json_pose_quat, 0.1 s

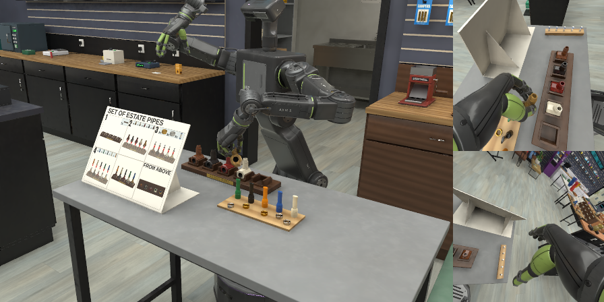R 408 -123 448, 0 0 -100, 100 0 0, 96, tips 15 -12 123, 21 106 124, 4 106 125, -13 107 122, -28 104 102. L 396 284 150, -44 -17 -88, -78 56 28, 15, tips 15 -31 124, 23 -60 125, 5 -61 125, -10 -43 55, -22 -42 51. Base. Camera 1184 1418 642, -52 -78 -34, -83 55 1
{"right": {"position": [0.408, -0.123, 0.448], "rotation": [0.000, -0.707, -0.707, 0.001], "gripper": 0.096, "thumb": [0.015, -0.012, 0.123], "index": [0.021, 0.106, 0.124], "middle": [0.004, 0.106, 0.125], "ring": [-0.013, 0.107, 0.122], "little": [-0.028, 0.104, 0.102]}, "left": {"position": [0.396, 0.284, 0.150], "rotation": [0.242, 0.468, -0.849, -0.031], "gripper": 0.015, "thumb": [0.015, -0.031, 0.124], "index": [0.023, -0.060, 0.125], "middle": [0.005, -0.061, 0.125], "ring": [-0.010, -0.043, 0.055], "little": [-0.022, -0.042, 0.051]}, "base": [0.000, 0.000, 0.000]}

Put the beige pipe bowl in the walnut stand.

{"left": {"position": [0.379, 0.292, 0.146], "rotation": [0.288, 0.408, -0.866, -0.008], "gripper": 0.000, "thumb": [0.018, -0.057, 0.113], "index": [0.021, -0.047, 0.121], "middle": [0.005, -0.049, 0.119], "ring": [-0.011, -0.044, 0.055], "little": [-0.021, -0.042, 0.051]}}
